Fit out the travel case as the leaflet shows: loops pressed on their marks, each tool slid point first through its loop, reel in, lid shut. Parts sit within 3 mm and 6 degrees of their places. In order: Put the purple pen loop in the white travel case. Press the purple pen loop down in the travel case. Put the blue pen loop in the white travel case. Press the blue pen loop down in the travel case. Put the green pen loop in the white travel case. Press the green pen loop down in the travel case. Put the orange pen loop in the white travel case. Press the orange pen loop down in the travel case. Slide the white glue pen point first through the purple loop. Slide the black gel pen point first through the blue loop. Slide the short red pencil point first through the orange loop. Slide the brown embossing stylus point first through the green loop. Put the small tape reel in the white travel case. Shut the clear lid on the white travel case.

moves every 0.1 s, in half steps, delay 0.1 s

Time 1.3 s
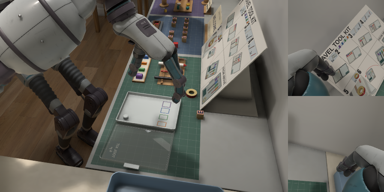C541 R504596378501600500578500438119t521486652i530630654m506630655e386591354 L553586521500600500421500561119t521514652i530370654m506370654e526605626

hold
Ri499500500m500498500
Ri497500500m500476498
Ri494500500m501446482
Ri493500499m502434454
Rm502454449
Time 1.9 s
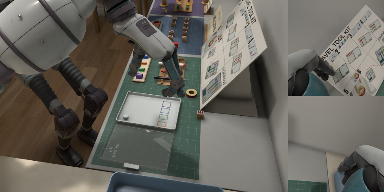C541 R504596378501600500578500438101t521486652i525629653m506587644e386591354 L553586521500600500421500561119t521514652i530370654m506370654e526605626

Rm502481465
Rm501495486
Rm500498492
Ri499499500m500500494
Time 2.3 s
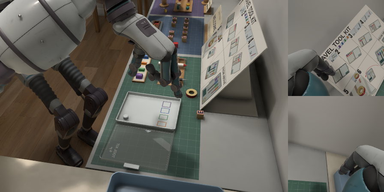C541 R504596378501600500578500438083t521486652i522626654m508554598e386591354 L553586521500600500421500561119t521514652i530370654m506370654e526605626

R501504506500498500500t500503501i499496500m500500496
R499512514500496500500t500507501i500494500
R498520524500494500500t500510501i500494499
R499524531500492500500t500510501i500493499
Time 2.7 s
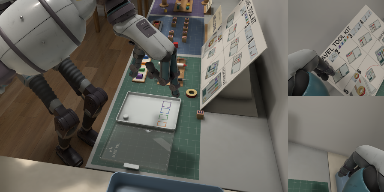C541 R503598380501600500579499439074t522492653i521618656m508554593e386591354 L553586521500600500421500562119t521514652i530370654m506370654e526605626

R498528536500492500500t500510500i500492499
R497532540500490498500t500510500i500491500
R498536545500488498500t500510500i500490496
R497538547500488500500t500509499i501490490
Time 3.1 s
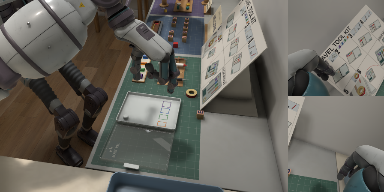C541 R503604388501600499584498445055t522505653i521607654m508554593e385595354 L553586521500600500421500562119t521514652i530370654m506370654e526605626

R499538549500488500500t500510494i502490486
R499538549500488500500t502510487i503491485e502514500
R499538547500488500500t502510483i502492491
R497536547500488498500t502507486i501497496
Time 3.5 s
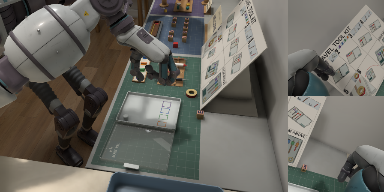C541 R503613398502600499588498453034t523519644i524592637m508554593e386599354 L553586521500600500421500561119t521514652i530370654m506370654e526605626

R497536549502488499500t500506492i500497499
R497538549502488500500t500504497i501496500
R497538547500488500500
R499538547500488500500t500502500i500498500
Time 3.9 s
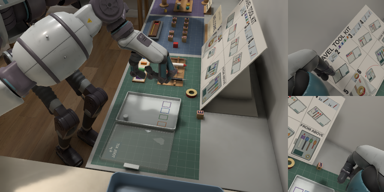C541 R502621409502600499592498461024t524526633i525587635m508554593e388603355 L553586521500600500421500561119t521514652i530370654m506370654e526605625

R497538547500490498500t500503500
R498538545500492498500t500501500i500499500
R497540540500492500500t500503499i500497499m500500498e509518506
R498542534500494500500t500501500i500500499m501500500e507516506
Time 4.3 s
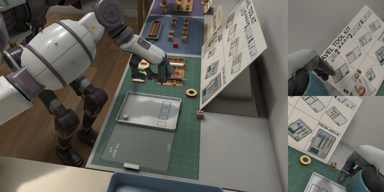C541 R502629419503600499595497468021t524528633i525585635m508554593e390609356 L553586521500600500421500562119t521514652i530370654m506370654e526605625

R500542529500494500500t500502500i500501500m500500501
R499546520502494500500m500500501
R499542512
R498540508500496498500
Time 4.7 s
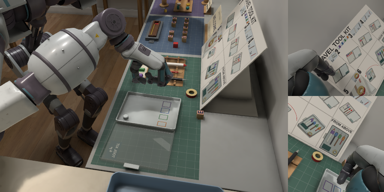C541 R502638424503600499596497472019t524531633i525586635m509554593e391613357 L553586521500600500421500562119t521514652i530370654m506370654e526605626

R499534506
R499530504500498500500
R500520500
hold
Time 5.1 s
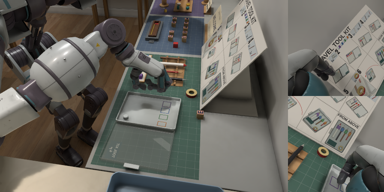C541 R502646425503600499596497474019t524531633i525586635m509554593e389618358 L553586521500600500421500562119t521514652i530370654m506370654e526605626

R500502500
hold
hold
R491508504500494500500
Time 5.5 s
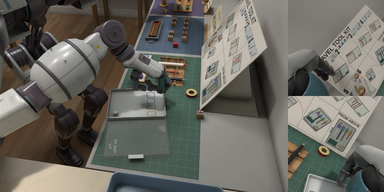C541 R502646425503600499596497474019t524531633i525586635m509554593e389619358 L553586521500600500421500561119t521514652i530370654m506370654e526605626

R479520512500488498500e474504496
R471528518501486496500e466508496
R468530521499484496500
R475530521500488498500
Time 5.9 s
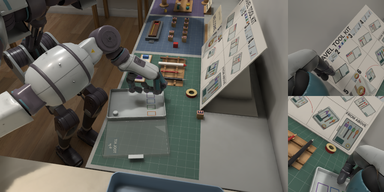C541 R497651428505600499598495482019t524531633i525586635m509554593e385620357 L553586521500600500421500562119t521514652i530370654m506370654e526605626

R485526519500494500500
R496518516500498500500
R500508516
R503502515
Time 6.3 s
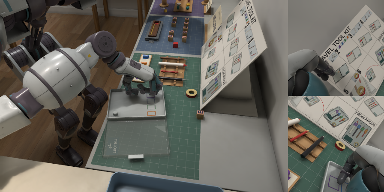C541 R495655432506600499599494486019t524531633i525586635m509554593e382623358 L553586521500600500421500561119t521514652i530370654m506370654e526605626

R505500515500502500500
R507500516500504500500
R507500516500504500500
R507500516500504500500
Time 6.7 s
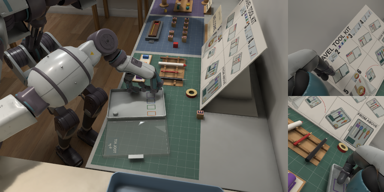C541 R496655435506600499599494484019t524531633i525586635m509554593e385624359 L553586521500600500421500561119t521514652i530370654m506370654e526605626

R507500516500504500500
R504498509500504500500
R502496500
R501496496
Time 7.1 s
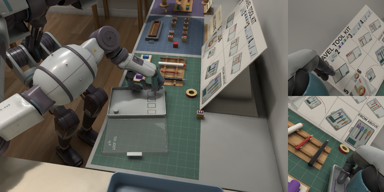C541 R497655438506600499598494481019t524531633i525586635m509554593e389626360 L553586521500600500421500562119t521514652i530370654m506370654e526605626

hold
hold
R500498500
R500492500e501510506 L500494500e497492503
R500478500e499532520 L498480501e497476505
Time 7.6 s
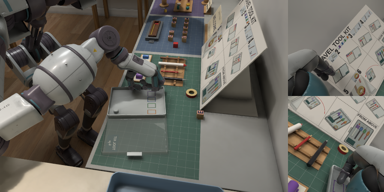C541 R497655437506600499598494481019t524531633i525586635m509554593e389625360 L553586521500600500421500562119t521514652i530370654m506370654e526605626

R500464500e499540533 L498462501e495462503
R500452500e500534537 L498450501e499456498
R500446500498500500500e506524538 L500444500e504456493
R500452500e504512534 L500452498e501460494
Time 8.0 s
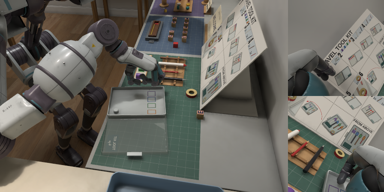C541 R497647437506600500598494482019t524531633i525586635m509554593e389632366 L553579522500600500421500561119t521514652i530370654m506370654e526598626

R502458500e501504529 L502458499e499462498
R502460500e503504531 L502460500e498462500
R500466502e500512535 L500466500e495462503
R500482502e498520536 L500480498e492470506
